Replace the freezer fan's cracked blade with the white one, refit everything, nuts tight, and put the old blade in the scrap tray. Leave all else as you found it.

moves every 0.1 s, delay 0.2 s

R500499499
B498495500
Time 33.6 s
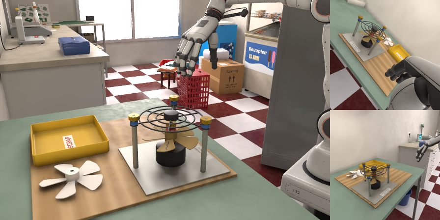C522 R540565527501600499428500430136t521485675i530648677m506649678r482650673l460647646e626504474

B494484500
B489469500
B486456500
B484450501
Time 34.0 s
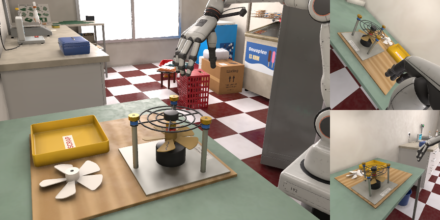C522 R539564531500600500428500430136t521485675i530648677m506649678r482650673l460647646e625504477

B484452501
B486460500
B490472500
B495487500
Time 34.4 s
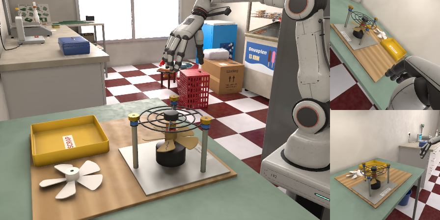C522 R528565551501600499428500430136t521485675i530648677m506649678r482650673l460647646e616504495

hold
hold
hold
hold
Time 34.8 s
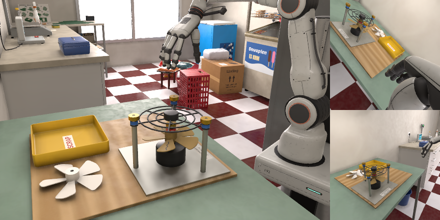C522 R527565555501600499428500430136t521484675i530648677m506649678r482650673l460647646e612504503

R500500500
hold
hold
hold
Ri501500500r500491501l500499501
